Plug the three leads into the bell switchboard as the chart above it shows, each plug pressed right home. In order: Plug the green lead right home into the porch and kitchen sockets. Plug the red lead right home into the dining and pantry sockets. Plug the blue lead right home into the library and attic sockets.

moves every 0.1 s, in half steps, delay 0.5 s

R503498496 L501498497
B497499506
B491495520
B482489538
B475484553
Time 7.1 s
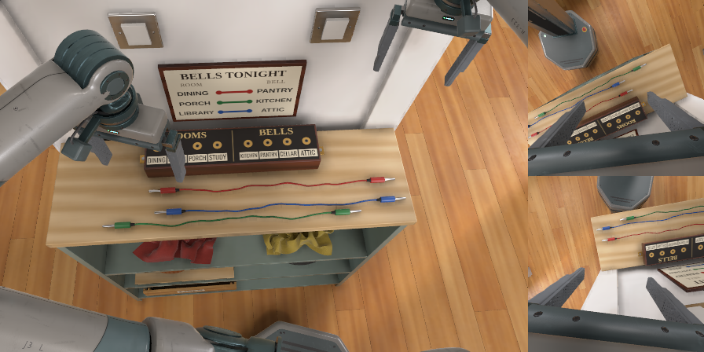C564 R577656380500600500403500523128e613605304 L450667331500600500403500523128e398611264

B471482561
B472483561
B476485553
B483490539
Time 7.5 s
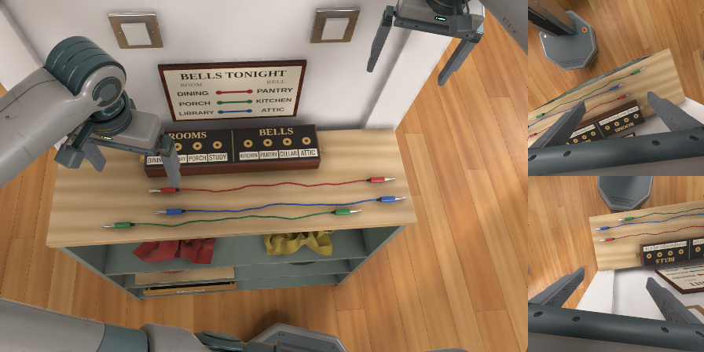C564 R571657379500600500402500519128e611605304 L447668326500600499402500519128e397611260

B492495520
hold
hold
hold
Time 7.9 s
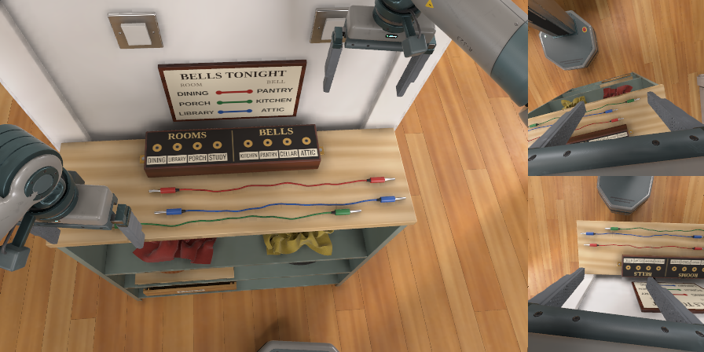C564 R548655367500600501400500502128e601605302 L434667294500600500400500502128e397611223

hold
hold
hold
hold
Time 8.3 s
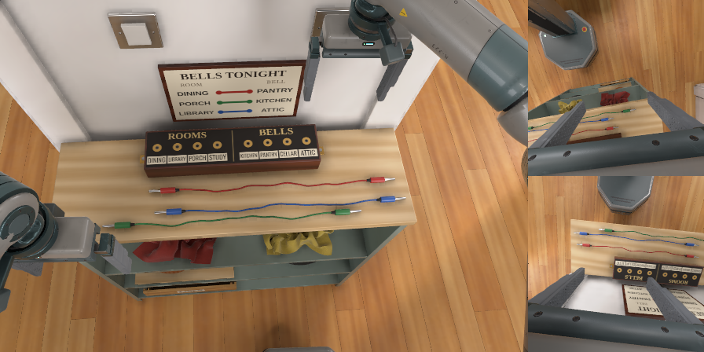C564 R541657366500600500400500497128e595606302 L431667286500600500400500497128e399611209

hold
hold
hold
hold
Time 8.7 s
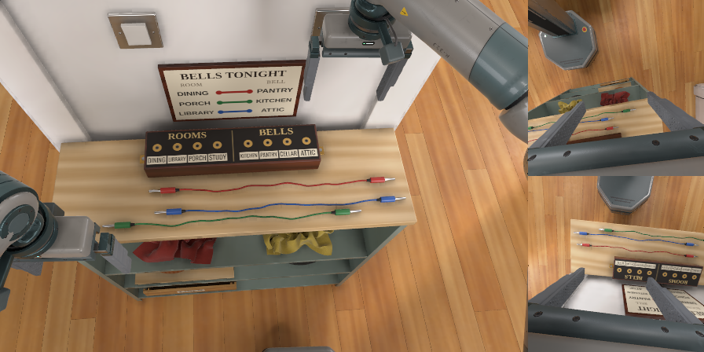C564 R541656365500600500400500497128e596605301 L431667286500600500400500497128e398611208

hold
L502500499
L502500503502502499500
L501502506504506500500e498504501
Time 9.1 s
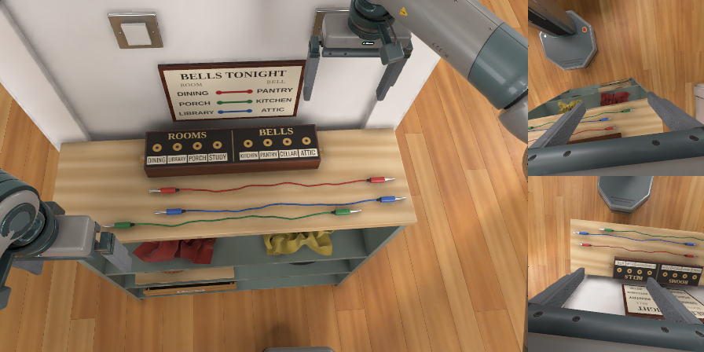C564 R541657366500600500400500497128e596605302 L431667286500600500400500497128e398611209

L499504510508508498500
L498506513511512499500e494508494
L498508517512514498500e492510493
L497508523515516498500e493510492
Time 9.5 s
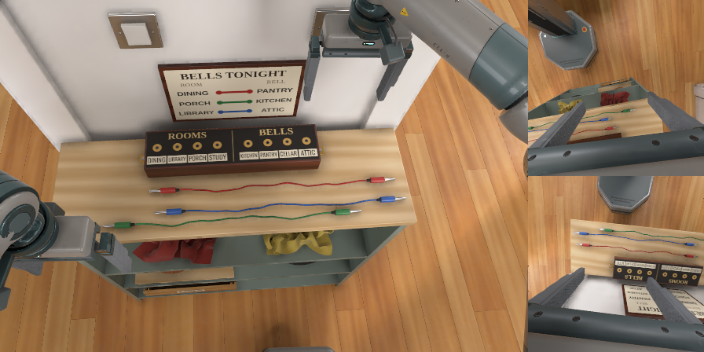C564 R541656366500600500400500497128e596605301 L431667286500600500400500497128e398611209

L497510527519518496500e491516491
L495510532521522497500e490520490
L495510535522526499500e487522489
L495510540525528500500e487526489
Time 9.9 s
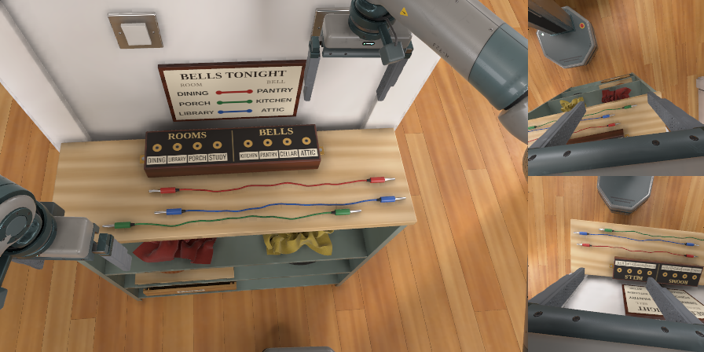C564 R541656366500600500400500497128e596605301 L431668288502600504400501503128e397613208

L495510544528530500500e486528487
L495508549531534503500e483532486
L496506550534536504500e482534485
L498504554538540506500e482538485
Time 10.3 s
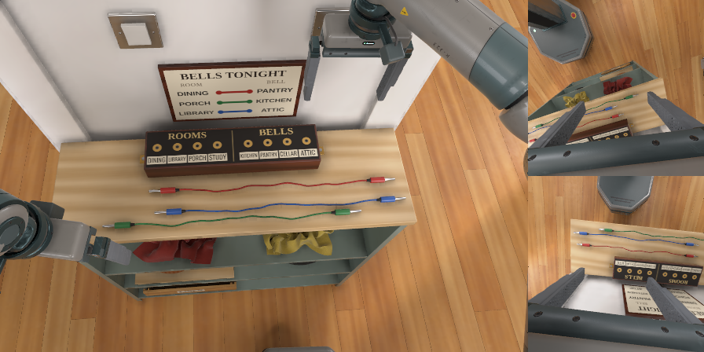C564 R541656366500600500400500497128e596605302 L430671294504599515401502515128e396615206

L498502558540540510500e482538485
L500498562544542512500e481542487
L501492564547544515500e481544487
L500488564549546518500e480548488
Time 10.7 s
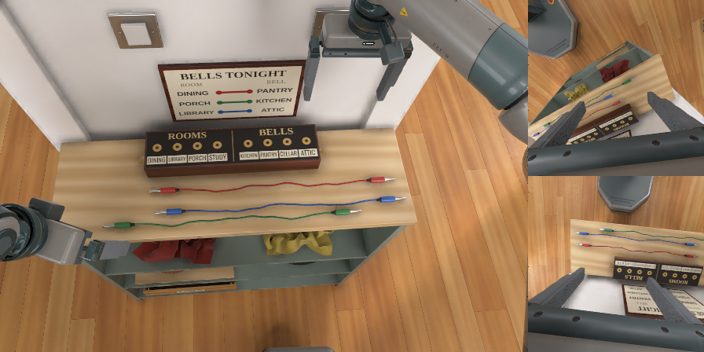C564 R541656366500600500400500497128e596605302 L429673302509595530406498534128e394620203

L499484567554546522500e481550490
L497480568557544528500e482552492
L500474569562544532500e482556492
L502466565563542535500e483554494
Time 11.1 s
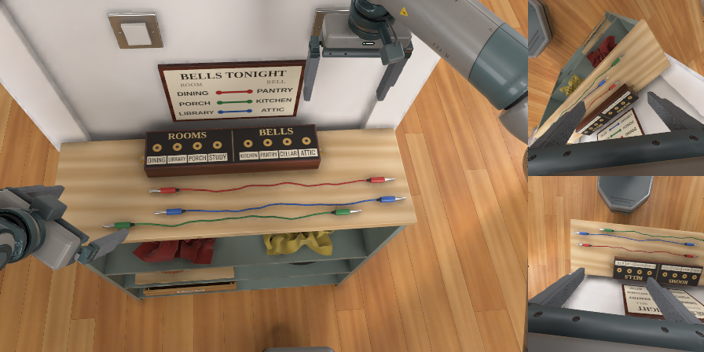C564 R541656366500600500400500497128e596605302 L428673313514586549418482554128e391626200

L506462561565540539500e484554495
L513456552568540544500
L523454545572538547500
L533448534574536550500e486558508
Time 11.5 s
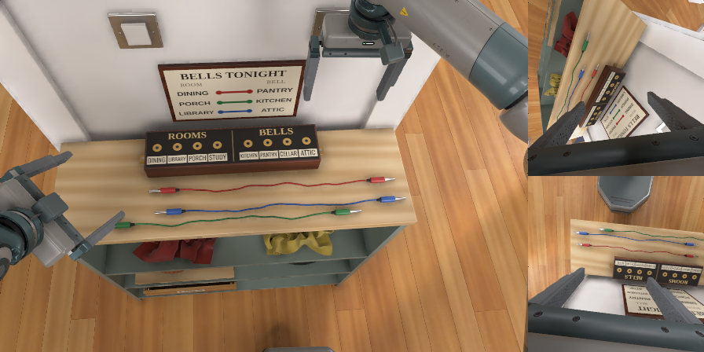C564 R541656366500600500400500497128e596605302 L428670327521566572442448563128e387637198

L544444526577534551500e485556511
L553438514580534553500e486556517
L560430501584530556500e487552519
L560422489585526553500e489550522
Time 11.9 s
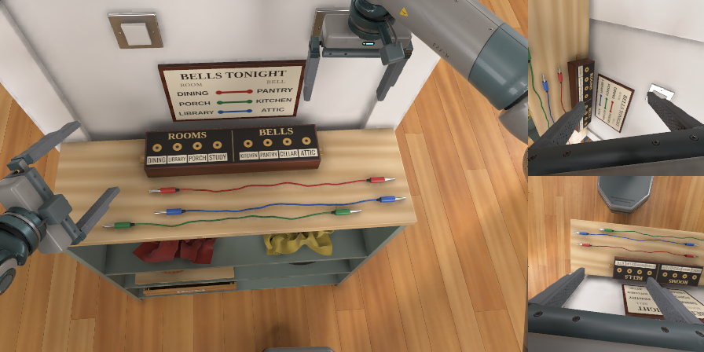C564 R541656366500600500400500497128e596605302 L429665336527542587470418549128e385644197

L558414477583520550500
L554414470575518543500e491540521
L548418464567516538500e494534526
L548430459559516536500e495528524
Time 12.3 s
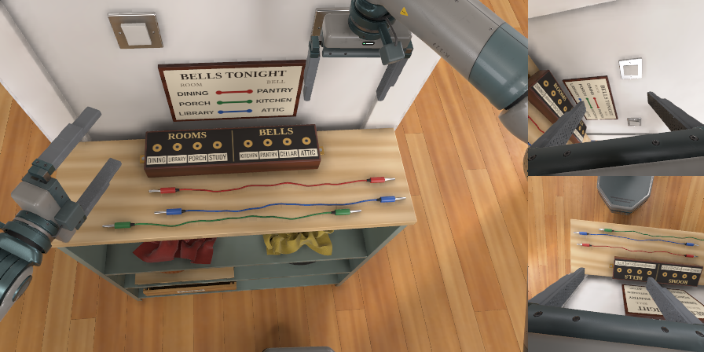C564 R541656366500600500400500497128e596605302 L436655340539509592506400508128e382653198

L552442455555518536500e494526522
L557458450552518540500e496524525
L566472447551522542500e493522529
L575490442551524545500e495520535
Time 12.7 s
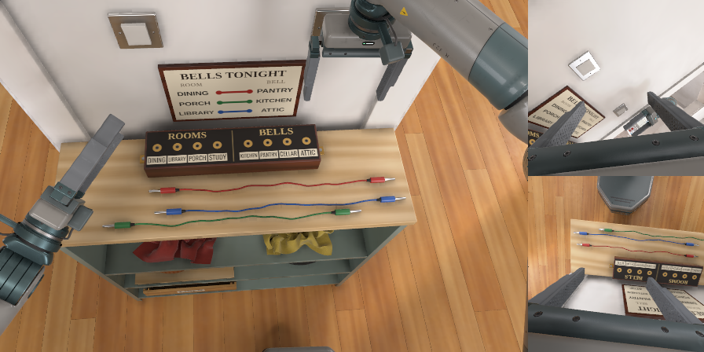C564 R541656366500600500400500497128e596605302 L445641337551479583532415459128e381662201

L587506438551528550500e496514541
L597528432551532554500e496510546
L602548429551536558500e498508554
L600566425550540561500
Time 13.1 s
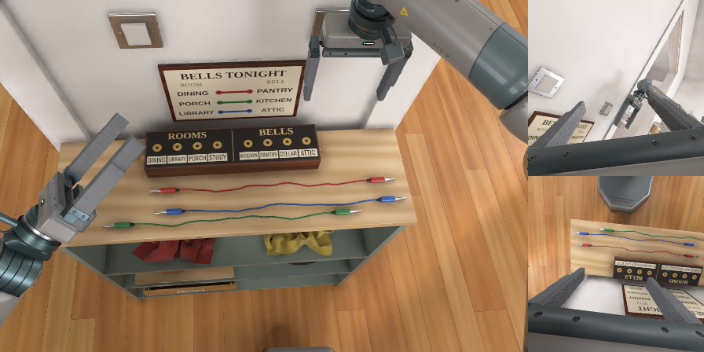C564 R541656366500600500400500497128e596605301 L454632329566467567542442430128e380666204

L591584426549540562500
L577598429545540564500
Re493504504 L562610435544540567500e503490558
L543618446541540569500e505482559
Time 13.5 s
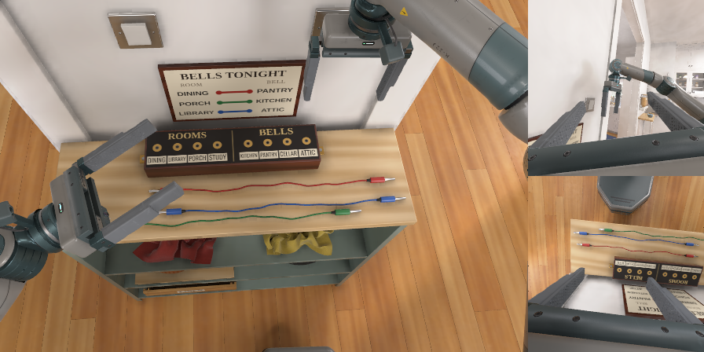C564 R541656366500600500400500497128e596605301 L469633318585472544540480411128e380669210

L525628454541540573500e507474558
L507640459541542580500e508468560
R503500498 L485632474536538576500e509466552
L465616487530532570500e509466545
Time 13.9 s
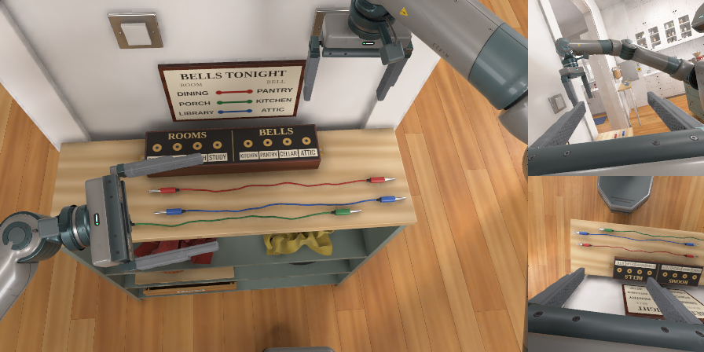C564 R541656366500600500400500497128e596605301 L485650305599500515515522404128e380670221

L450604496527528569500e510466542
L437592506525524569500e511466540
L427578513522522568500e509466536
L419566520520518564500e511464533
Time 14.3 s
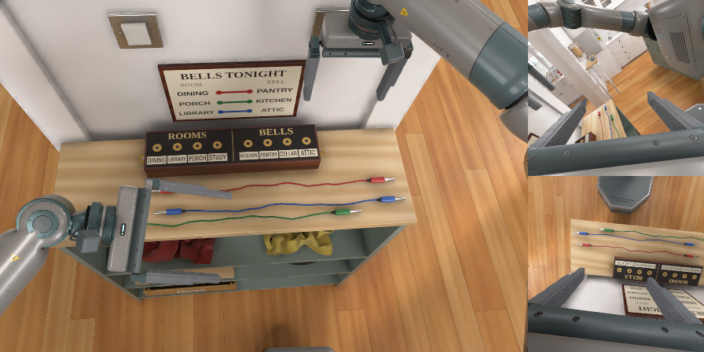C564 R541656366500600500400500497128e596605301 L487670299594535499483542411128e380667228

L412550524519516563500e512462530
L407538527518512561500e513458523
L406524528515510560500e513458523
L407512527513508557500e511464519
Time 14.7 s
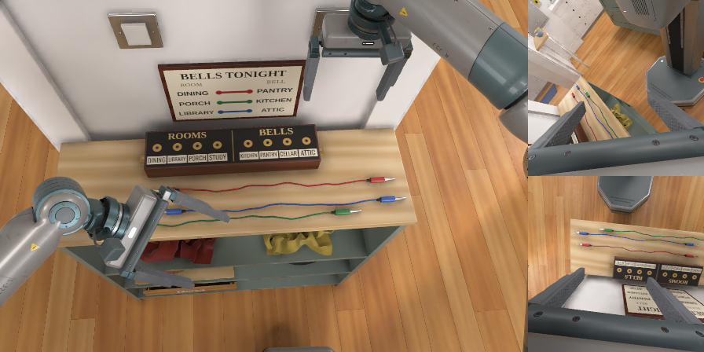C564 R541656366500600500400500497128e596605301 L476690299567574494448541426128e382660236

L411502525513506552500e513466518
L415492525511504549500e511468515
L419484523511502544500e511468512
L425480521510502542500e511468512
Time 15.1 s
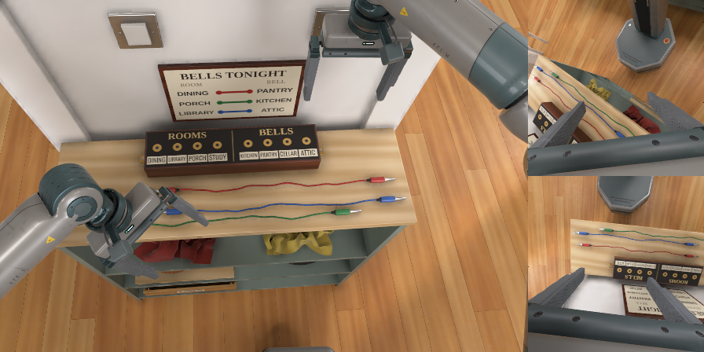C564 R541656366500600500400500497128e596605301 L460698304536593498429526435128e384653240

L432476518508500539500e509472509
L440474515508500535500e509474509
L447474511506498531500e508476507
L455474509506498527500
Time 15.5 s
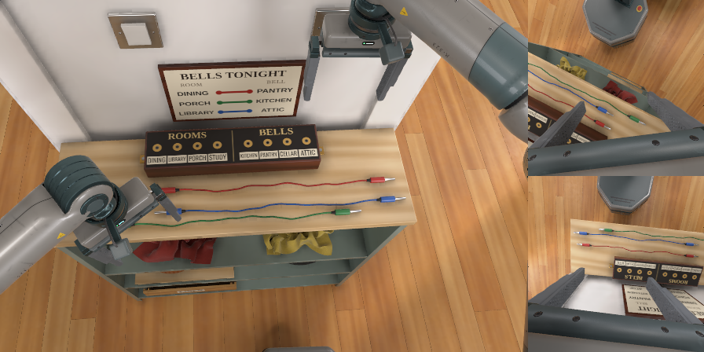C564 R541656366500600500400500497128e596605301 L446698308510599504422510438128e386649242

L462476505506498522500
L471478505505500518500
L479482503503500514500
L487488501
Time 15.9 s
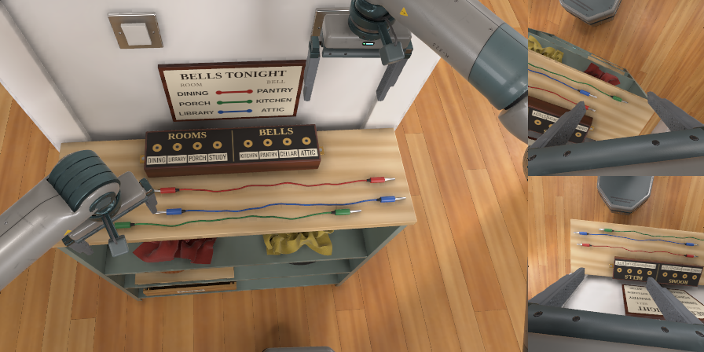C564 R541656366500600500400500497128e596605301 L434695312488599509421496439128e387644243

L493492499500498504500
hold
hold
hold
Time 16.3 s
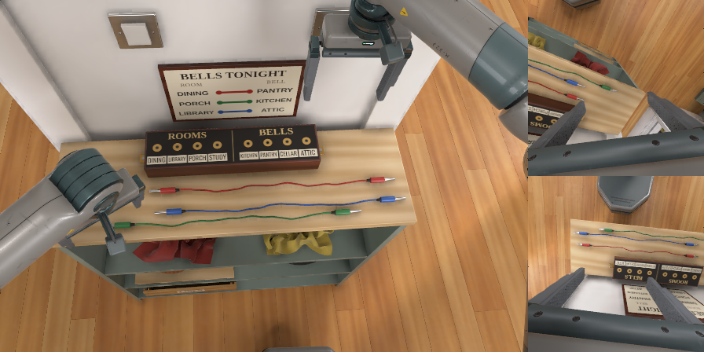C564 R541656366500600500400500497128e596605301 L426691314474596512423487438128e388641243

L503498498
hold
L505498497
L507496496
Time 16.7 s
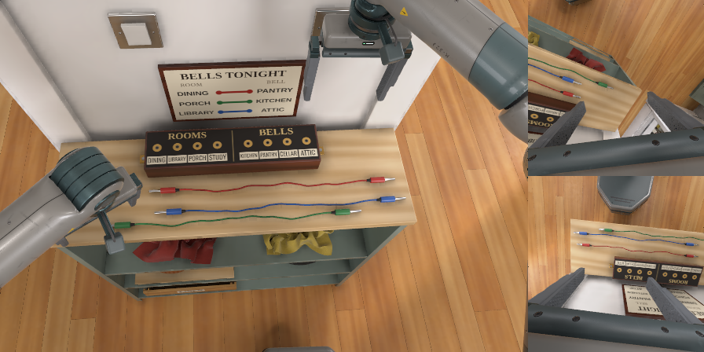C564 R541656366500600500400500497128e596605301 L425690314472595512424486437128e388641244

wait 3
R508508489503506498460 L501502502501496502460
R513518481504514495460 L498508505502492503460
R518530471509522492460 L499514510506488506460
R522540465511528491460 L497518515507484508460e508492518
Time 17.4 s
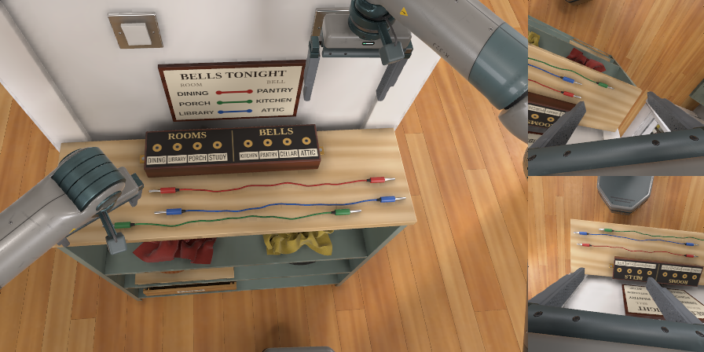C564 R541656366500600500400500497128e596605301 L426690314472595512424486437128e388641244

R523548459514534488460 L497524520508480509460e511488524
R526554456514538488476 L497526520508476509465
R524558457515540487500 L497528520509474509500
R525560459515540487500 L496528518509476509500
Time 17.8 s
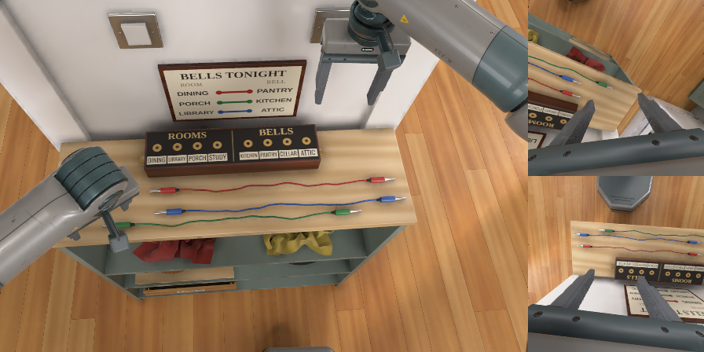C564 R542658364502600502400502502074e598604301 L426691315471595512426485435088e389640244

R524558461515540487500e494490490 L496530518510476510500
R522558462515538487500e488496495 L497530515509476511500
R522560465515538487500e488506507 L497530515509476511500
R520560466515540487500e476508507 L499530514508476509500
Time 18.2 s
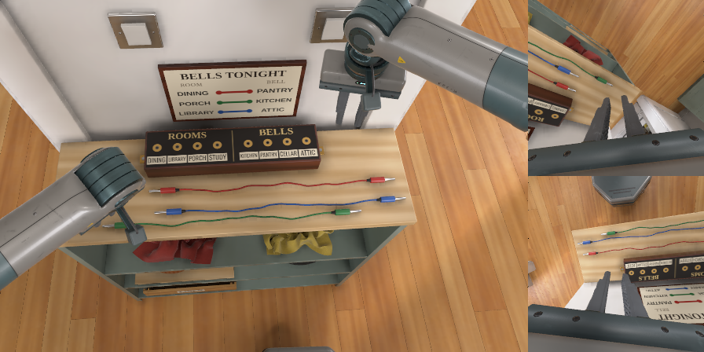C564 R546669357511599510404509526024e604596294 L425696319463592512437485424024e391639249

R520560466515540487500e472512511 L498530513509476509500
R516560468515540487500e468520516 L499530510509476509500
R516562471515540487500e461522517 L499530510509476509500
R515562473515540487500e460528523 L499532510509476509500
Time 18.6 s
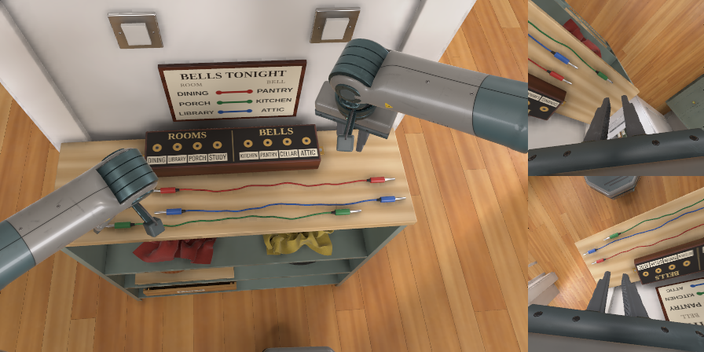C564 R549678351521597515412512546024e603594292 L424701321457590511448486416024e392638253

R516564475515540487500e458534528 L499532510509476509500
R514564476515540487500e463546537 L499532507509476511500
R513564479515540487500e462552538 L500532504509476511500
R512564480515540487500e463560541 L500532504508476509500
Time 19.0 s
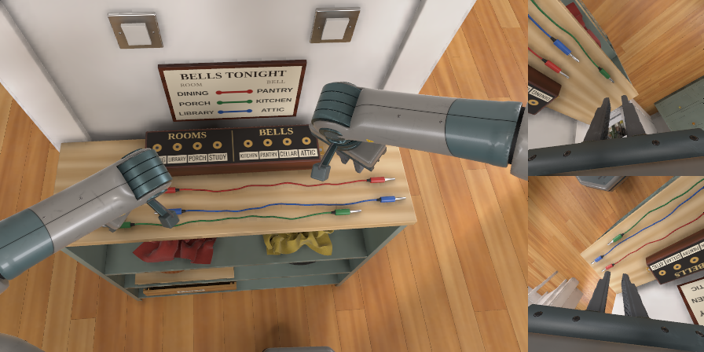C564 R553691345535592517430514570024e598596294 L423707324450586508464488408024e396638261

R511564482515538487500e467570548 L501532502509476509500
R508566482515538487500e471578551 L501532502509476509500
R508566486515540487500e470582549 L501532502509476509500
R507566487515540487500e468586545 L501532502508476509500
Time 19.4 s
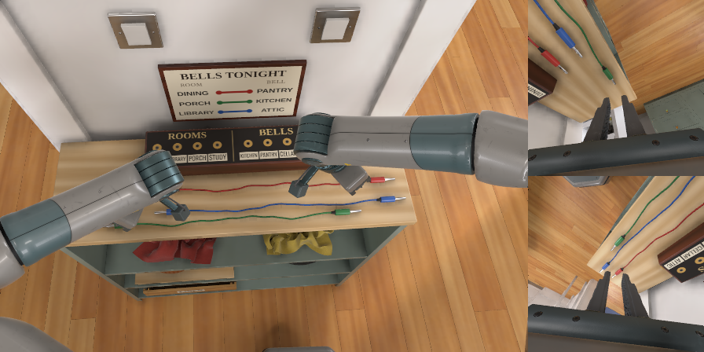C564 R554701341545588516447512584024e593600297 L423713326445583505477491403024e398639265

R504558491514534488500e468574536 L502528499508478509500
R502550492512528489500 L503526496507482508500
R503542494508518493500 L503520496
R503534494505510497500e489542518 L503516496504494503500
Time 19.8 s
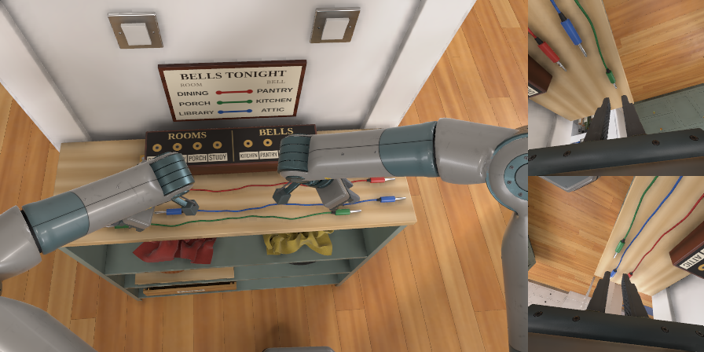C564 R556712339555582512469507595024e588611304 L422719327440580501492495400024e402640272

R503522496502504499500 L502508499
hold
hold
hold
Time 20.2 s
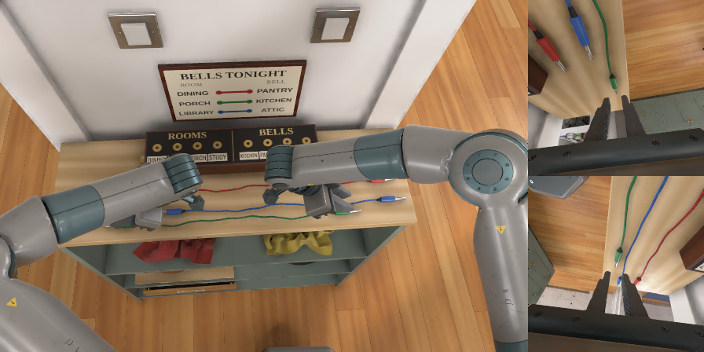C564 R556723338563577505490501599024e582623311 L422725327436577496505499400024e405642277

hold
hold
hold
R505496497
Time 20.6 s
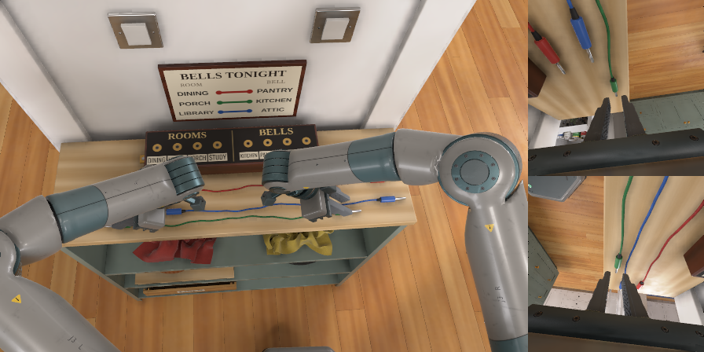C564 R556727337564576504493500600024e581628313 L422726327435576496507500400024e406643279

L501496497
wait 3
R502512499 L502512499499500498500
R500526500501498502500 L503526498
R500540500e501542518 L503538498
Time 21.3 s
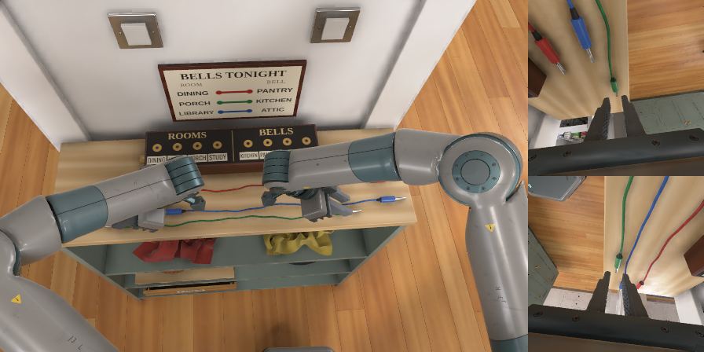C564 R557726337564576504493500600024e582628313 L422726327436576496507500400024e405643279

R500542500e508552523 L503540498
R502538499e507550521 L503536498
R502530499e502538515 L503528498
R502518499 L502518499
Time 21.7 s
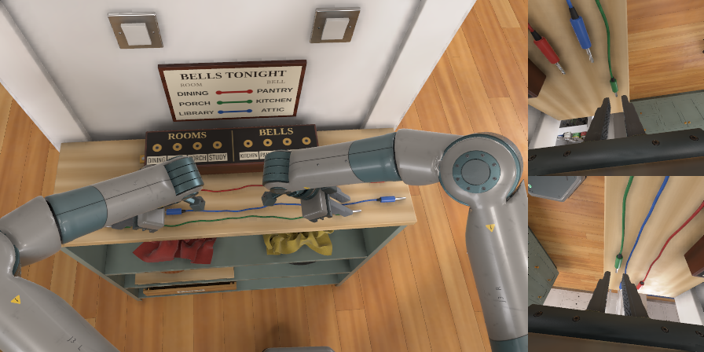C564 R557727337564576504493500600024e582628313 L422727327436577496507500400024e405644278

R501508497 L501510497
R501504497
hold
hold
